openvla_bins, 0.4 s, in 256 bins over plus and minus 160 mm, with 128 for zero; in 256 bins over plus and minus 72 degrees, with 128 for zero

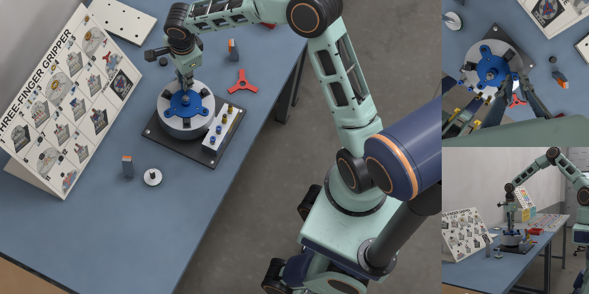R -96 -177 1945, -1 40 92, -53 -78 33, 16. Base. Camera 1849, 1 -39 -92

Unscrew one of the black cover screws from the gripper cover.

128 128 128 127 161 203 30 128 128 128
